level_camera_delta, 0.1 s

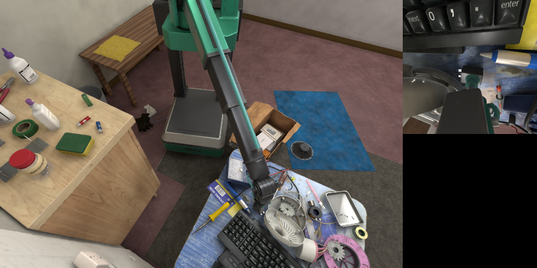R 245 873 188, 12 98 -18, -76 21 61, 0. Camera 1426, 0 84 55, 100 0 0

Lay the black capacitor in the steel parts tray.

R491476514500500500500
